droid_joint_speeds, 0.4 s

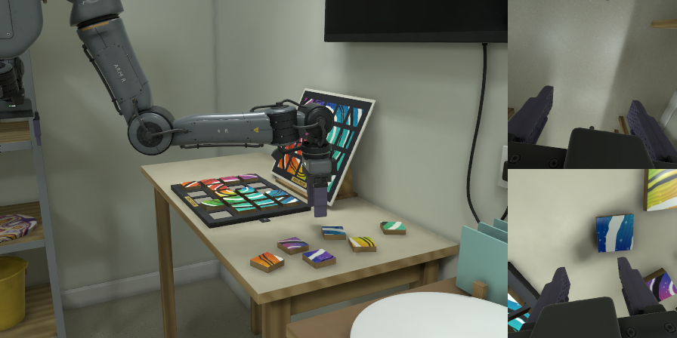R joints -5 15 112 82 -8 -95 6, -122 -711 861, -1 -4 -100, -94 33 0, 62. L joints 27 -12 -48 81 35 -112 14, 456 -78 967, 0 0 -100, 0 -100 0, 94. Torso joints 610. Base. Camera -1032 -129 1246, 88 -40 -26, -42 -91 -1

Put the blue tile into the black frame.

[-0.19, 0.25, 0.19, -0.46, 0.07, 0.05, -0.02, 0.34, 0.00, 0.00, 0.00, 0.00, 0.00, 0.00, 0.00, 0.00, 0.000, 0.000, 0.000, 0.000]
